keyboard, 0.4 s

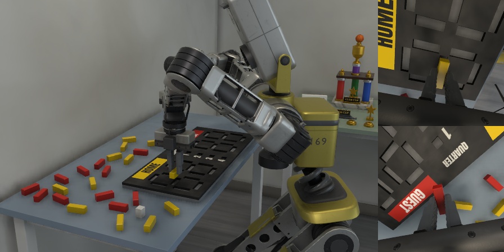R -51 488 1529, 0 100 0, -80 0 -60, 15. L -43 532 1204, 0 100 0, 92 -1 -40, 15. Base. Camera 592, 0 31 95, 100 0 0

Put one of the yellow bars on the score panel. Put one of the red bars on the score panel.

R> x15 L> a1 f19 s1 i1 x15
